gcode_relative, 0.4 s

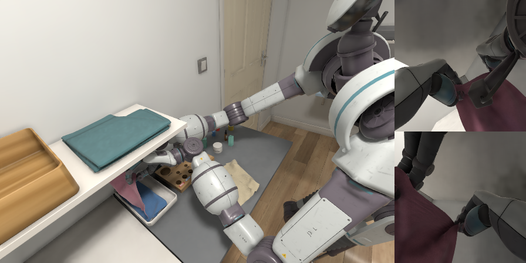R 925 200 245, 61 62 -49, 35 34 87, 0, tips 18 48 154, 30 59 154, 5 60 154. L 760 234 238, 57 58 -58, -42 -40 -82, 0, tips 22 -52 150, 29 -69 153, 6 -68 152. Base. Camera 352 606 755, 28 -78 -57, -96 -27 -9

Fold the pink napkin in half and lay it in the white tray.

T1 G91 G1 X-5.0 Y-9.3 Z-8.0 A-2.4 B2.2 C0.0 S0.2
T2 G91 G1 X-3.4 Y-6.0 Z-6.4 A-1.8 B1.1 C0.5 S0.0
